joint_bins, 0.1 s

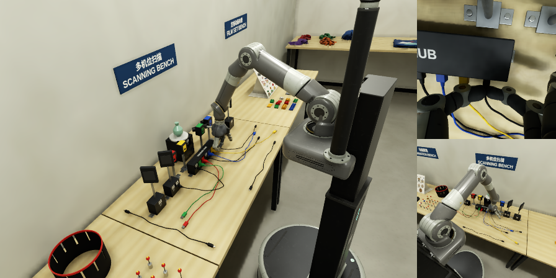R joints -2 58 -3 91 4 34 53, 648 8 36, 2 6 -100, 29 -96 -5, 0, tips 0 -14 158, 30 115 165, 0 9 161, -30 117 163. Torso joints 876. Base. Camera -272 1027 956, 60 -60 -52, -74 -67 -8

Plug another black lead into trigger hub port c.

128 128 128 128 128 128 128 22 128 125 128 128 129 127 128 133 128 128 130 126 128 128 128 128
